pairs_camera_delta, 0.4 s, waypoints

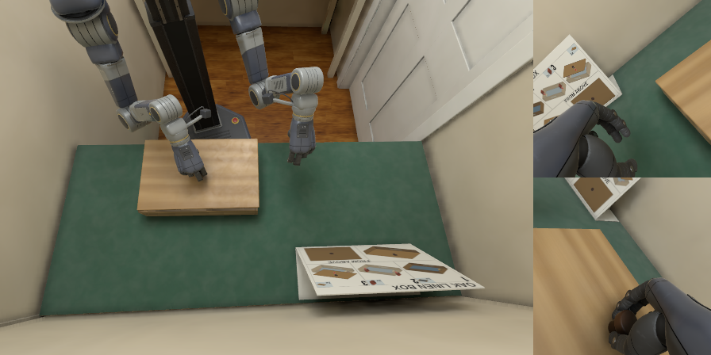R -230 -23 873, -6 37 93, 45 84 -31, 14, tips 15 31 124, 24 60 125, 6 60 126, -10 43 56, -22 42 51. L 83 -80 829, -5 32 95, -3 -95 32, 30, tips 15 -24 124, 24 -69 126, 6 -69 125, -10 -40 66, -21 -39 59. Base. Camera 1735, 5 -33 -94

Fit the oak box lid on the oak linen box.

R: position x=-2 y=+10 z=-3 rotation rx=-0.1 ry=-0.6 rz=+0.4 grip=-14 thumb thumb_x=+0 thumb_y=+16 thumb_z=-5 index index_x=-2 index_y=-9 index_z=-3 middle middle_x=+0 middle_y=-8 middle_z=-4 ring ring_x=+0 ring_y=+0 ring_z=+0 little little_x=+0 little_y=+0 little_z=+1 | L: position x=+0 y=+0 z=+0 grip=+1 thumb thumb_x=+0 thumb_y=+0 thumb_z=+0 index index_x=+0 index_y=+0 index_z=+0 middle middle_x=+0 middle_y=+0 middle_z=+0 ring ring_x=+0 ring_y=+0 ring_z=+0 little little_x=+0 little_y=+0 little_z=+0 | base forward=+0 left=+0 turn_left=+0.0
